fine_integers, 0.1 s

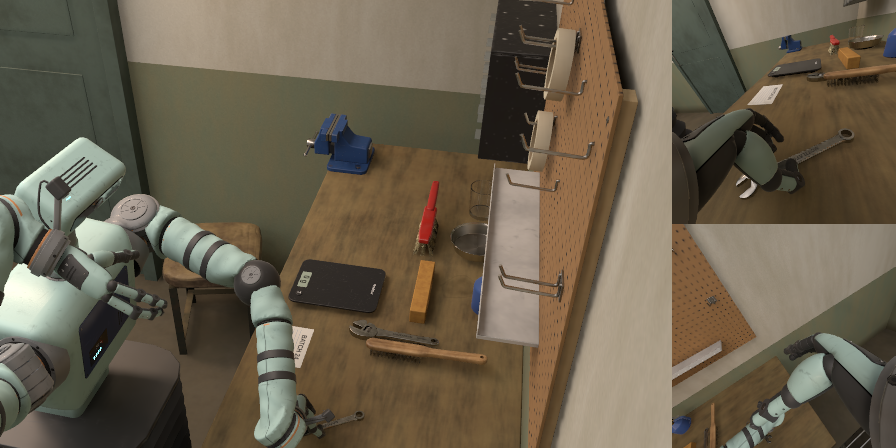R 320 -208 560, 53 68 -50, 67 -70 -24, 81, tips 13 -10 103, 18 89 104, 3 90 105. L 493 46 20, 44 33 -84, 55 -83 -4, 18, tips 14 -18 90, 14 -61 92, 5 -37 62. Camera 752 -925 1209, -18 80 -57, 98 22 0
32006,-20829,55979,-22167,-7136,-11089,8060,1260,-1033,10330,1784,8897,10429,338,8961,10529,49346,4559,1999,-27199,-8035,-7866,1819,1398,-1810,9025,1369,-6076,9203,502,-3703,6180

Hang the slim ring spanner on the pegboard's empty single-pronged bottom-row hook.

31985,-20843,55990,-22169,-7145,-11097,8060,1258,-1031,10331,1785,8896,10429,337,8961,10529,49342,4527,1541,-27203,-8040,-7872,1832,1400,-1743,9054,1351,-6079,9196,503,-3704,6191
